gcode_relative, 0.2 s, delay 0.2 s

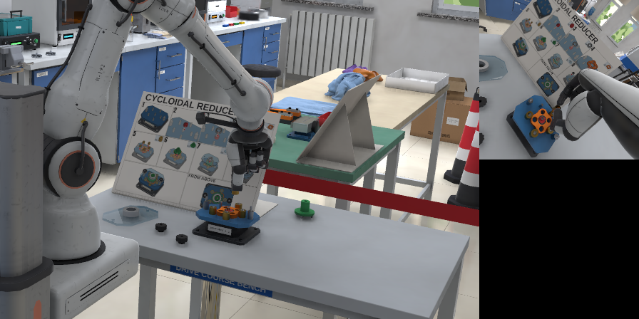R 577 -153 957, 2 0 -100, 93 37 2, 3, tips 25 47 155, 26 79 157, 9 64 88, -14 61 79, -32 60 72. Base. Camera -1169 -852 1565, 89 36 -27, 39 -92 7

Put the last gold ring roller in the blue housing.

G91 G1 X-0.5 Y4.7 Z-7.9 A0.1 B-0.1 C0.3 S0.3
